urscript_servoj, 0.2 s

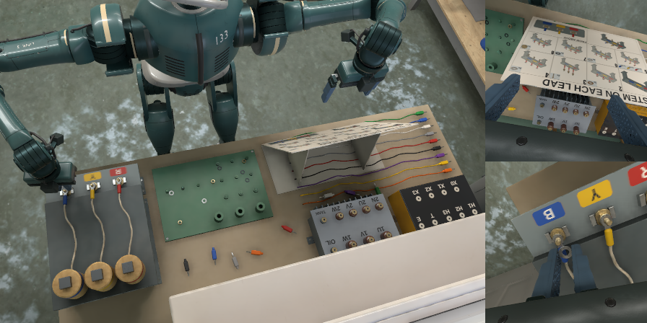R joints 102 91 -102 117 -90 90 -144, 343 -423 950, 0 1 -100, 17 99 1, 15. L joints 148 71 -113 110 -61 114 -138, 329 349 1182, 0 0 -100, 0 100 0, 110. Torso joints 385. Base. Camera 763 -141 1987, -35 20 -92, 25 96 11
servoj([1.7802, 1.5860, -1.7843, 2.0445, -1.5669, 1.5659, -2.5142]) # right
rq_move(220) # right
servoj([2.5915, 1.2420, -1.9653, 1.9260, -1.0561, 1.9967, -2.4070]) # left
rq_move(0) # left
set_torso([0.385])
set_base([0.000, 0.000, 0.0000])

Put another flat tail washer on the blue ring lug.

servoj([1.7454, 1.6108, -1.8038, 2.0333, -1.5983, 1.5222, -2.5492]) # right
rq_move(229) # right
